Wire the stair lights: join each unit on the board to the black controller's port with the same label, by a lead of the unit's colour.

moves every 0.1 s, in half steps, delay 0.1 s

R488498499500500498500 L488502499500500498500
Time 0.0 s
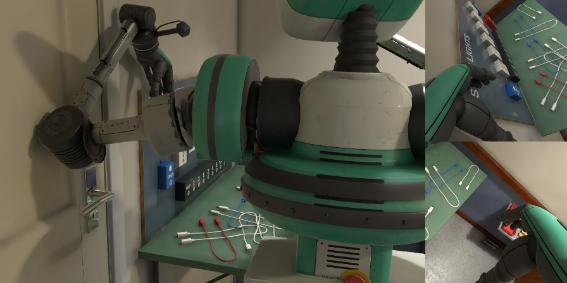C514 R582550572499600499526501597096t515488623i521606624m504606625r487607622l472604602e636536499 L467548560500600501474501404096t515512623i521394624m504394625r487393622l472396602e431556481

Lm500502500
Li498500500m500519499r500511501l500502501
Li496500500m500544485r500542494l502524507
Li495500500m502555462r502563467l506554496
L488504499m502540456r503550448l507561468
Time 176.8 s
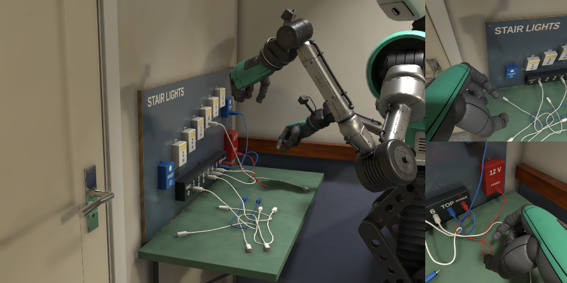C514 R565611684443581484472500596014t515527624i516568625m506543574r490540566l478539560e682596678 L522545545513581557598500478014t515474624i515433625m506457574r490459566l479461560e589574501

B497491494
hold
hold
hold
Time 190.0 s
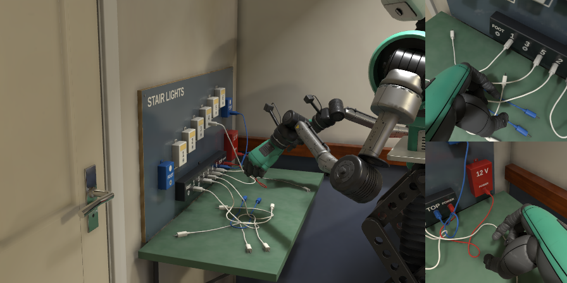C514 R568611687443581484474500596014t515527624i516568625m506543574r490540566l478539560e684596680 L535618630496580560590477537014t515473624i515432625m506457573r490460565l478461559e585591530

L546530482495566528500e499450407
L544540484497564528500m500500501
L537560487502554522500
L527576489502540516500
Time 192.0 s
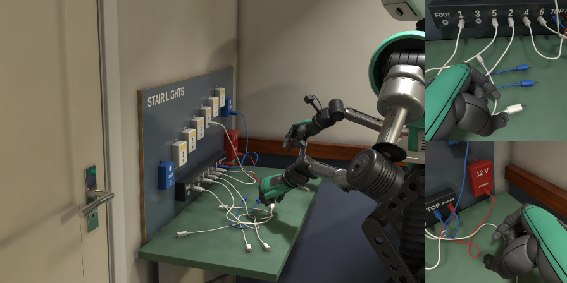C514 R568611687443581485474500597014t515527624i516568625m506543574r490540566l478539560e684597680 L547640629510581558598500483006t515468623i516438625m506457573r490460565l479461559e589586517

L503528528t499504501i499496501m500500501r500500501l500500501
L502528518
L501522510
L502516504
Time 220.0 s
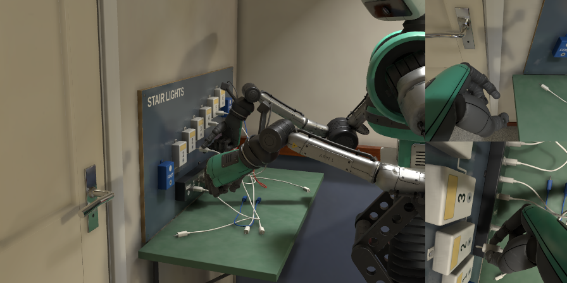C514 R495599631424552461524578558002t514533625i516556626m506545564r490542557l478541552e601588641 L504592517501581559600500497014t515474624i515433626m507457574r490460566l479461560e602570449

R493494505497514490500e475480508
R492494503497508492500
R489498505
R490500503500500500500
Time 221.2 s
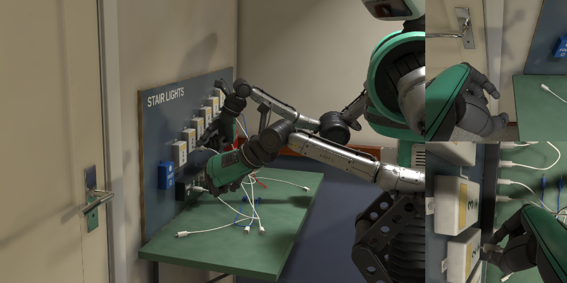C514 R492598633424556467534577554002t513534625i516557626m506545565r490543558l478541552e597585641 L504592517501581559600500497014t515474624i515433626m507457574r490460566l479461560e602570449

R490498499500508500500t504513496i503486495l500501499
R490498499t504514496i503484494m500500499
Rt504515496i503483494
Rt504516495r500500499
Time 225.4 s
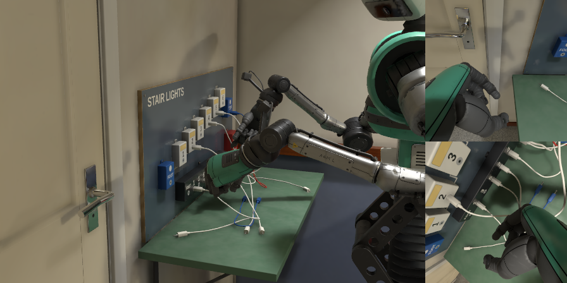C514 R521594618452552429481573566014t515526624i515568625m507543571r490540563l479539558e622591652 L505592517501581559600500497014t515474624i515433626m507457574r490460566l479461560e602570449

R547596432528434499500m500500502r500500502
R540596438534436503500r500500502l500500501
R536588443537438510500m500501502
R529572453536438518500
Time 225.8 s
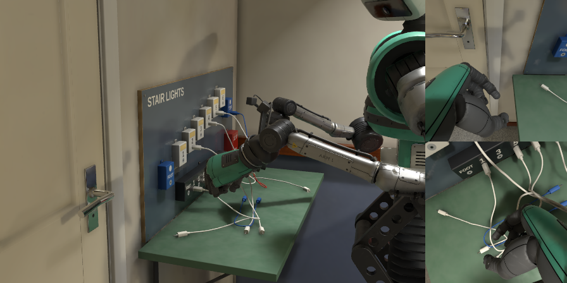C514 R531614604485569429448556565014t515526624i515568625m507543573r490540565l479539559e627591654 L504592517501581559600500497014t515474624i515433626m507457574r490460566l479461560e602570449

R524554464534438525500
R518536476527440533500e519482532
R514522483519440536500
R509518491512440539500
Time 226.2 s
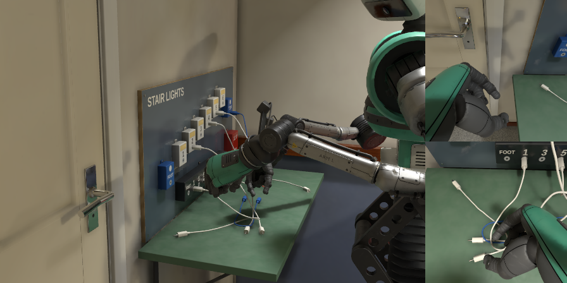C514 R535624598498581441414529542014t515526624i515568625m507543574r490540566l479539560e631588660 L504593517501581559600500497014t515474624i515433626m507457574r490460566l479461560e602570449

R507522493506438541500
R505538494501442536500
R500550500497450530500
R496554504496466518500
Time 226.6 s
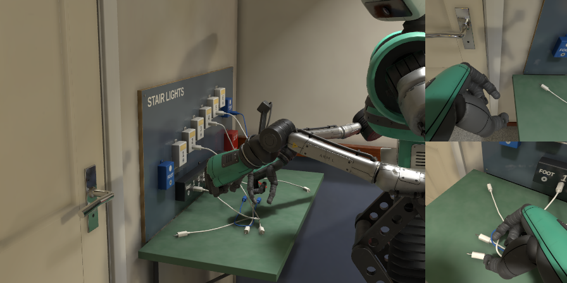C514 R537630597501582443400506506014t515526624i515568625m507543574r490540566l479539560e634584665 L505592517501581559600500497014t515474624i515433626m507457574r490460566l479461560e602570449

R493546505497482508500
R494526501498492502500
hold
hold
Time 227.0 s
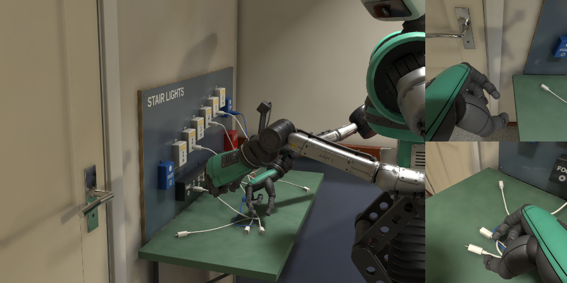C514 R536638597504582442400500493014t515526624i515568625m507543574r490540566l479539560e631582667 L504592517501581559600500497014t515474624i515433626m507457574r490460566l479461560e602570449

hold
R502502484500502500500t500502500i500497500
R503506466498504498500t501512497i501488497m500500498r500500499l500500498
R502514458498506498500t500503499i500497499m499500500r499500500l501500500
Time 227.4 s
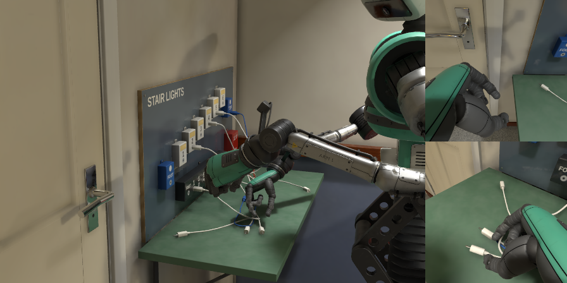C514 R536639594504581442400500495009t515529624i516563625m507543574r490540565l479539559e631584665 L504592517501581559600500497014t515474624i515433626m507457574r490460566l479461560e602570449

R502524462t501511497i501489497m500500498r500500499l500500499
R498532478498502500500t500495502i499505502m500500501r500500501l500500501
R499536492
R498530502
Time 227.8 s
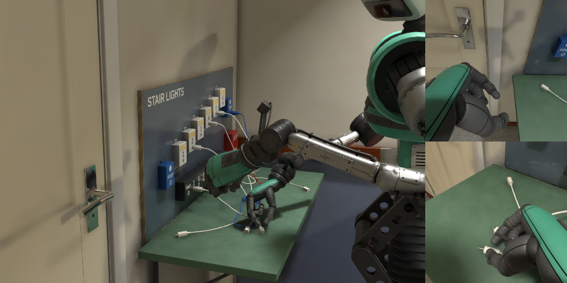C514 R536645588503581441400501497007t515531624i515562625m507543573r490540566l479539559e630588660 L504592517501581559600500497014t515474624i515433626m507457574r490460566l479461560e602570449

R500520504
hold
Rt499500500
Ri500502500
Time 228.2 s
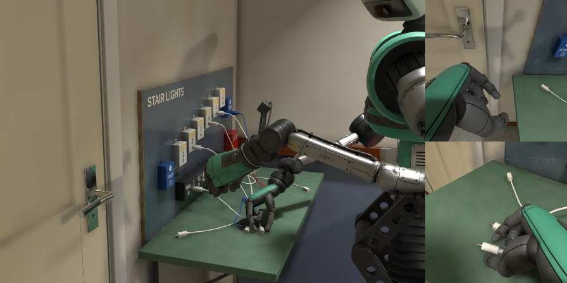C514 R536647589503580441400501497011t516528625i516565625m507543574r490540566l479539560e630588660 L504592517501581559600500497014t515474624i515433626m507457574r490460566l479461560e602570449

hold
Rt499503500i500497500
R500504502t499505500i500495500
R500506500t499506500i500494500
Rt498506500i500494500
Rt498505500i500494500
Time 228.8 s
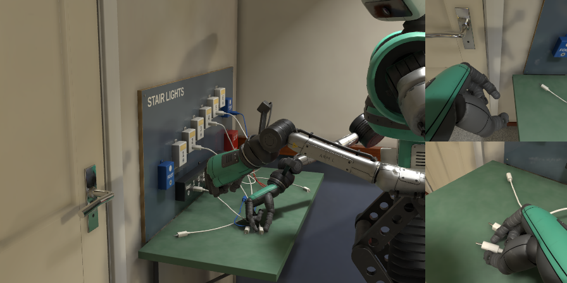C514 R535647589502580441400500497003t517533625i516560626m507543574r490540566l479539560e630588660 L505592517501581559600500497014t515474624i515433626m507457574r490460566l479461560e602570449

Rt498506500i500493500
Rt499506498i501493498
Rt499514496i502486495m500500498r500500498l500500498
Rt500520494i503480493m500500497r500500497l501500497
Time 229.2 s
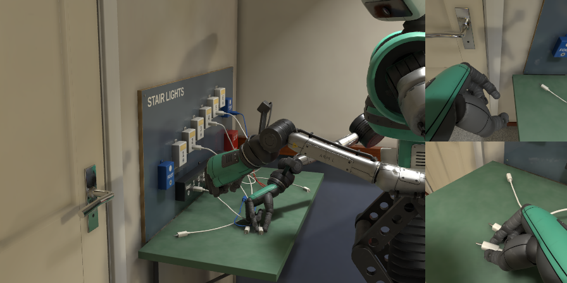C514 R535647589502580441400500497001t516535625i516558627m506543573r490540566l479539559e630588660 L505592517501581559600500497014t515474624i515433626m507457574r490460566l479461560e602570449

Rt500520494m500500497r500500497
Rm500500497r500500497l501501497
Rm500500497r500500497
hold
R504506500i504480492m500500497r500500497l500500498
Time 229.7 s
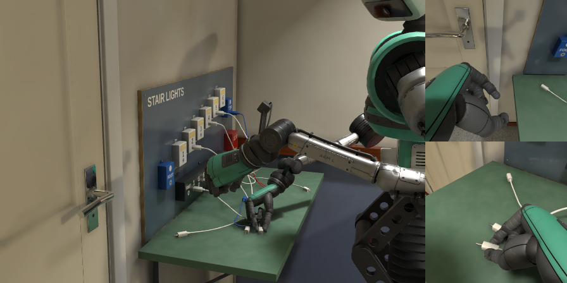C514 R535647589502580441400500497000t517535626i516557627m507543569r490540561l479540555e630588660 L505592517501581559600500497014t515474624i515433626m507457574r490460566l479461560e602570449

R506494501
R508476501502502498500m500500497r500501497l500500498
R510438501500510498500t500517494i500482493m500500497l500501498
R514408505500518496500t502513496i498487496
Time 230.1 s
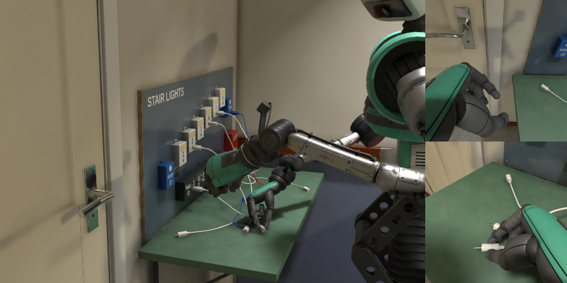C514 R537641589501581441400502500000t512536625i519556627m507543565r490541558l479540553e633588660 L504592517501581559600500497014t515474624i515433626m507457574r490460566l479461560e602570449

R511398515501534494500t504512497i499488496m500501499r499501499
R504400526499550492500t504514496i502486496m500502499l500501499e535508489
R497412534497560492500t504516496i503484495r500501499
R490422539497564492500t504518494i503483494r500501499
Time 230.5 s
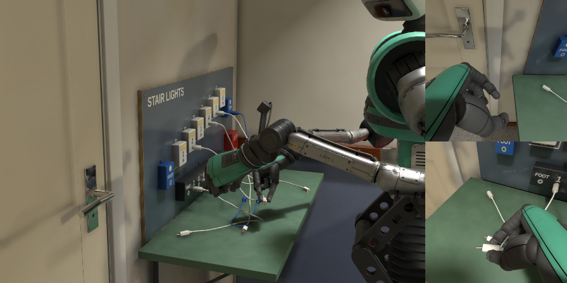C514 R537620594486581442405507532001t513535626i516557627m507545563r490542557l478542551e640589658 L505592517501581559600500497014t515474624i515433626m507457574r490460566l479461560e602570449

R485434547495566489500t504519494i503482493r500501499
R481440552495566489500t504520493i503481493
R477448556495564491500e472524459
R472454560493564493500m500500499e460520460
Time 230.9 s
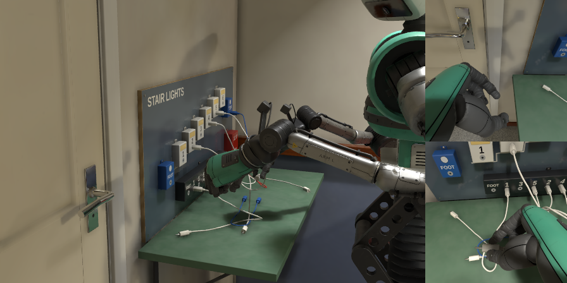C514 R533608605466580451431514571000t513536625i520557627m507545563r490542556l478542551e638595649 L504592517501581559600500497014t515474624i515433626m507457574r490460566l479461560e602570449

R468462565491564493500e452518457
R463468567491566493500e446514457
R459476568492566495500
R455486570492564497500t507518494i499480492
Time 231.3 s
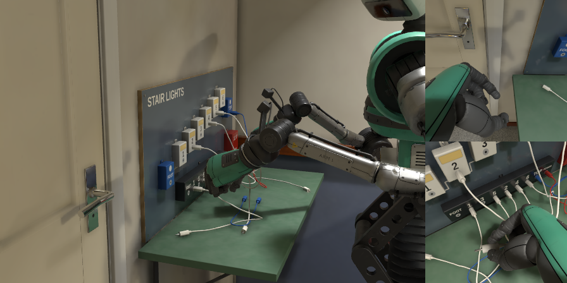C514 R527601618451579463466521592000t512537625i521556627m507545562r490542556l478542551e630598643 L504592517501581559600500497014t515474624i515433626m507457574r490460566l479461560e602570449

R449502571492564499500
R443520569492562499500e437494470
R438542558492556499500e438482496
R437562546494548499500t508518494i497480492e442474515
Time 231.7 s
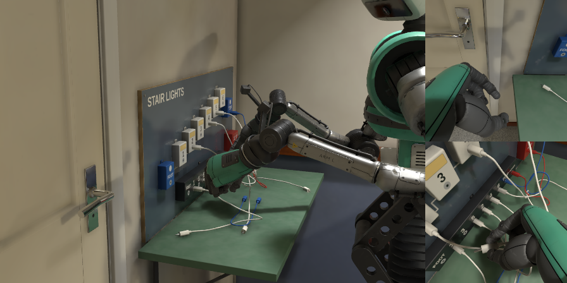C514 R514605635439578486514528595000t512537625i523556627m507545562r490542556l478542551e614596636 L504593517501581559600500497014t515474624i515433626m507457574r490460566l479461560e602570449

R445580527498534502500e457480508
R455590508500522500500e468484503
R464588497502510500500e476490496
R472578495502504500500t509519493i497480491e483494488
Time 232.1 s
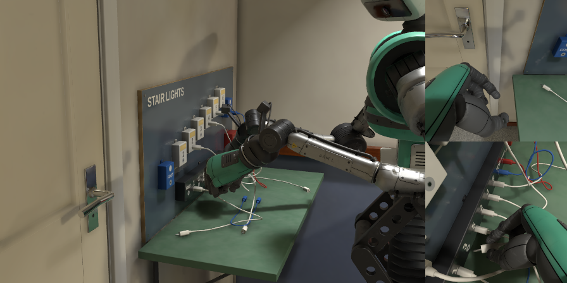C514 R504622639437578498532528590000t513536625i523555627m507545562r490542556l478542551e606593637 L504592517501581559600500497014t515474624i515433626m507457574r490460566l479461560e602570449

R482562494t503519494i496481493
R490538495
R496518496
R498506498t501517495i503485495
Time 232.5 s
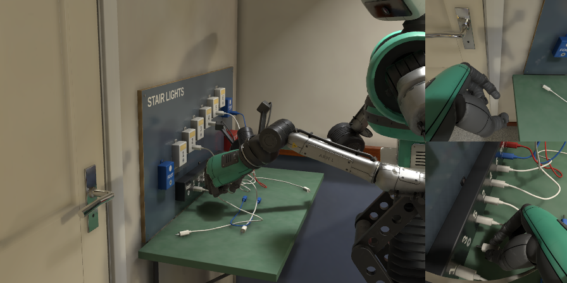C514 R501631639437578499533528590001t515534626i516555627m507545562r490542556l478542551e605593635 L504592517501581559600500497014t515474624i515433626m507457574r490460566l479461560e602570449

R500502500t502513496i502490497m500500501
Rt502514496r500500501l500500501
Rm500499502
R500498500502502500500i501490497l501499501
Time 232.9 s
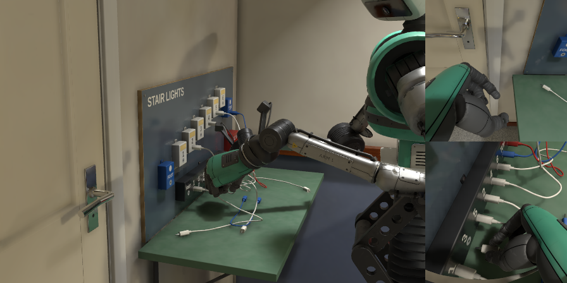C514 R501632638437578498532528590002t514533626i517554626m507545563r490542557l478542552e605593635 L504592517501581559600500497014t515474624i515433626m507457574r490460566l479461560e602570449

R498496502502508502500
R496492502501514506500
R496490502503516508500
R496490502503516506500
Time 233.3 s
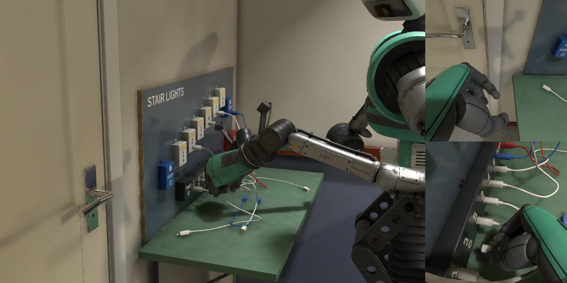C514 R500631639435576505539528588002t514533626i516554626m507544564r490542557l479541552e604592633 L504592517501581559600500497014t515474624i515433626m507457574r490460566l479461560e602570449

R493494505502510504500
R489498505500504502500
R490500503
R492500503
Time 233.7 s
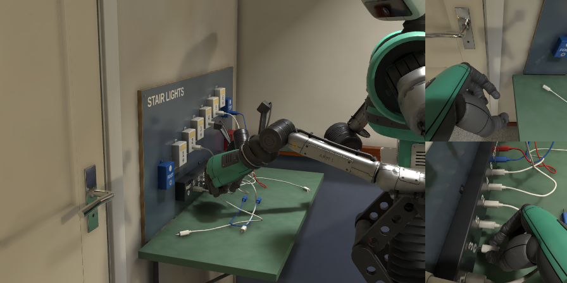C514 R498630640434575509542528586002t514533626i516554626m507544564r490542557l479541552e601592631 L504592517501581559600500497014t515474624i515433626m507457574r490460566l479461560e602570449

R496500502
R498502500
R498504500t504517495i502488496
R498504500t503515496i501490497
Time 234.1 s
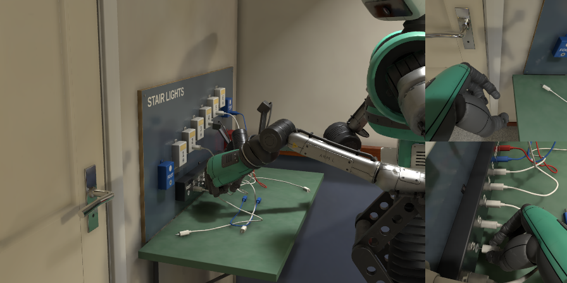C514 R498630640434575509542528586002t513533626i516554626m507544564r490542557l479541552e601591631 L505592517501581559600500497014t515474624i515433626m507457574r490460566l479461560e602570449

Rt504516496i502489496
R498502500t504517495i502488496
Rt504518495i503485495m500501499l500501499
Rt504519495i503483494r500501499
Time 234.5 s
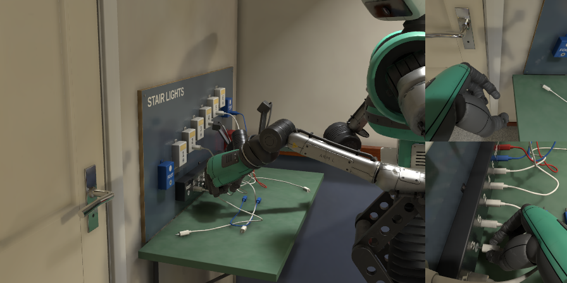C514 R498631640434575509542528586001t513534626i516556627m507545564r490542557l479541552e601591631 L504592517501581559600500497014t515474624i515433626m507457574r490460566l479461560e602570449

Rt504519494i503480493
Rt503521493m500500499
R496500502500502500500t503521493
R492500499500508498500
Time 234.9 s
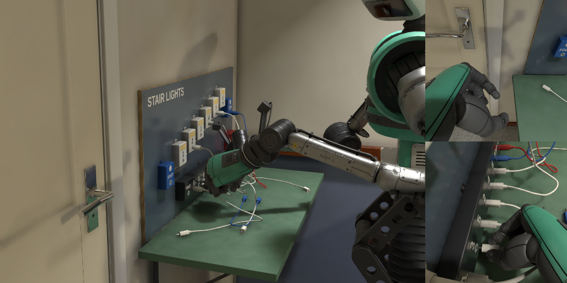C514 R498631640434575509543527586000t513535626i519555627m507545563r490543556l478542551e601591631 L505592517501581559600500497014t515474624i515433626m507457574r490460566l479461560e602570449

R488498497498512496500
R484498496498510498500
R482498498
hold
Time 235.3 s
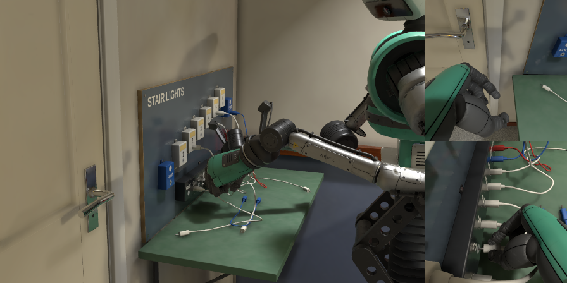C514 R497630640436576513549527583000t510536625i519555627m507545563r490543556l478542551e597589628 L505592517501581559600500497014t515474624i515433626m507457574r490460566l479461560e602570449

R488500501
hold
hold
Rt508523492i501477491
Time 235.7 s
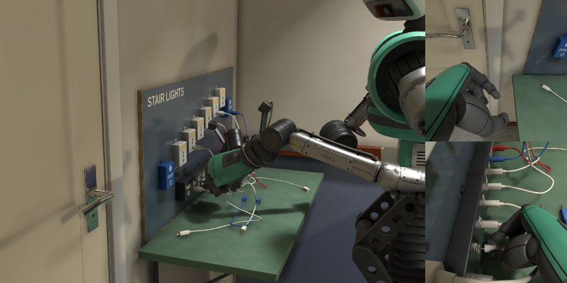C514 R497630640436576513549527583000t509537625i519555627m507545563r490543556l478542551e597589628 L505592517501581559600500497014t515474624i515433626m507457574r490460566l479461560e602570449

R484502498t509532486i503468484m500500501
R482502498500498502500t510535484i505465482
R480502498t511535484
R478504498i507464481m500500499
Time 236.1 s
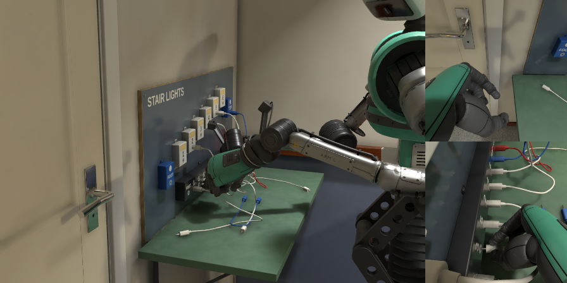C514 R496630640436576513549527583000t506538624i516555627m507545564r490543556l478542551e596589628 L505592517501581559600500497014t515474624i515433626m507457574r490460566l479461560e602570449

R474502498
R472502499
R470504497500496502500
R470504497
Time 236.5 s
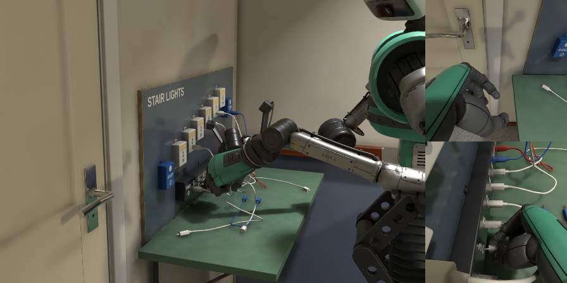C514 R495630641436576513549527583000t502540623i516555627m507545563r490543556l478542551e595588628 L505592517501581559600501497014t515474624i515433626m507457574r490460566l479461560e602570449

hold
hold
hold
hold
R494500499t509516495i503481493
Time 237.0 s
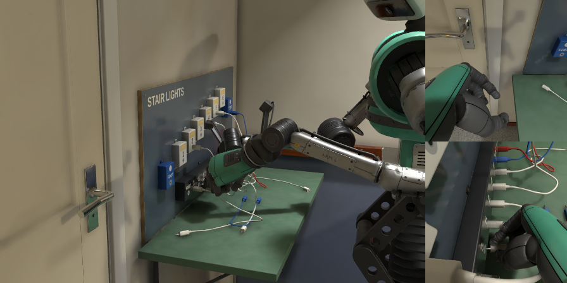C514 R494630641436576513549526583000t501541622i516556627m507545563r490543556l478542551e594587627 L505592517501581559600501497014t515474624i515433626m507457574r490460566l479461560e602570449

R510496501t500499500i500499500
R510498501t500499500i500501500
R508496499t500499500i500502500e509504511
R508494499t501499500i500502500
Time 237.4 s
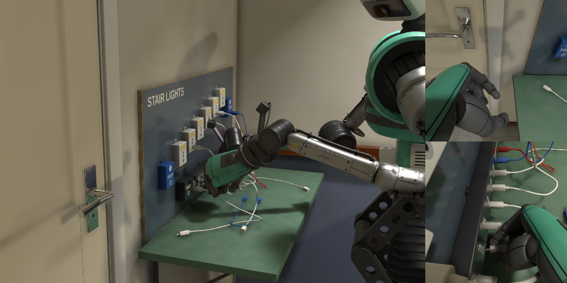C514 R496629641436576512548527584000t500538623i516558627m507545563r490543556l478542551e597589629 L504593517501581559600500498014t515474624i515433626m507457574r490460566l479461560e602570449

R506494499t501498500i500502500
R504496500t506492501i499507499m500499504r500498503l500498502
Rt510487502i499510499r500499503l500499503
R502500500t510490502m500499508r500498507l501498506
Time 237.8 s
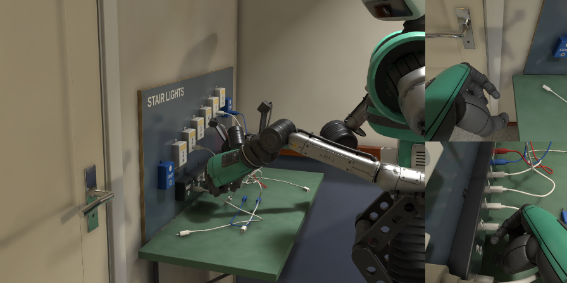C514 R497628641435575512548527584008t506531624i515564626m507544566r490542559l478541553e598590630 L504592517501581559600500497014t515474624i515433626m507457574r490460566l479461560e602570449

R502498500t508495501i500504500m500500505
Rm500501504r500500504l500500503
Rt503500500m500500502r500500502l500500502
Rm499500502r500500502l500500502
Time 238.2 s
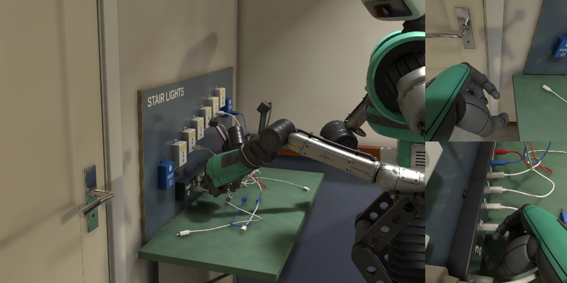C514 R497628641435575512548527584014t514526625i515568626m506544572r490541565l479540559e598590630 L504592517501581559600500497014t515474624i515433626m507457574r490460566l479461560e602570449

Rm499500502
R502498500m500500502
R508484499500496498500i500499499
R516468500498490498500
R530442499496482496500m500500501
